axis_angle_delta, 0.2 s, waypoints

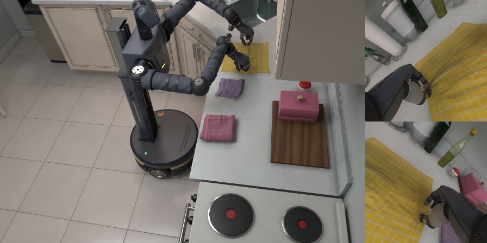R 570 61 925, 1 0 -100, 100 1 1, 13, tips 15 27 124, 15 67 125, 6 44 74, -10 40 66, -21 39 60. L 566 301 924, 1 0 -100, -100 -2 -1, 0, tips 16 -37 123, 16 -55 124, 6 -44 67, -10 -41 59, -21 -41 54. Base. Camera 714 -1357 2196, -24 60 -77, 96 24 -11

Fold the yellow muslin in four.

right position: 0.0 0.0 -0.2; rotation: -0.82 0.57 0.07 0.5; gripper: 1.9; thumb: 0.0 -0.5 0.1; index: -0.1 0.1 0.0; middle: 0.0 0.0 0.0; little: -0.1 0.0 0.0
left position: 0.0 0.1 -0.2; rotation: 0.14 0.99 0.10 0.3; gripper: 0.1; thumb: -0.1 0.3 0.1; index: 0.0 -0.2 0.1; middle: 0.0 0.1 0.2; ring: 0.0 0.0 0.1; little: 0.0 0.1 0.2
base: 0.0 0.0 0.0
